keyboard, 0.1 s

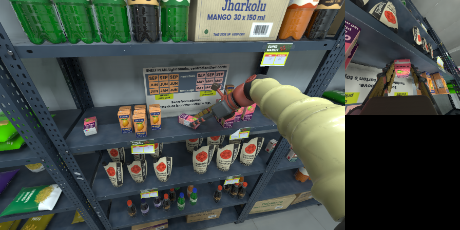R 111 361 524, -56 72 40, -59 -1 -81, 45. Base. Head -10 32. Camera 397, 0 53 85, 100 0 0

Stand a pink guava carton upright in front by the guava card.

> r4 x10
